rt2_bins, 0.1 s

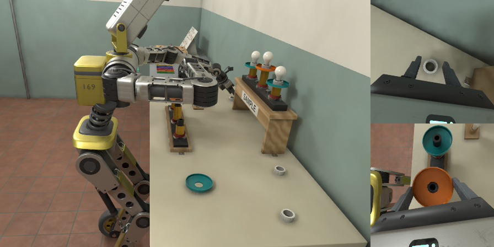R 297 81 155, -13 49 -86, 97 26 0, 96. L 684 469 48, 65 17 -74, 26 -97 0, 54. Base. Camera 153 -1155 618, 13 89 -43, 99 -12 7

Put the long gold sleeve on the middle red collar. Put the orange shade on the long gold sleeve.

0 128 128 128 128 128 128 75 128 128 128 128 128 128 131 128 128 128
